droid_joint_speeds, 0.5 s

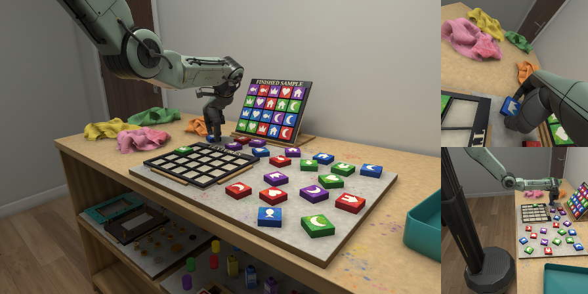R joints -5 30 55 34 -68 -67, 688 174 46, 0 0 -100, 44 90 0, 25, tips 20 26 148, 20 87 150, 8 52 86, -13 48 77. Torso joints 798. Base. Camera -26 -542 348, 68 65 -33, 68 -73 -5

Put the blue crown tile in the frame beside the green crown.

[0.02, -0.30, 0.65, 0.03, -0.36, -0.04, 0.92, 0.000, 0.000, 0.000, 0.000, 0.000, 0.000, 0.000, 0.000, -0.009, 0.000, 0.002, -0.007, 0.000, 0.000, 0.000, 0.000]
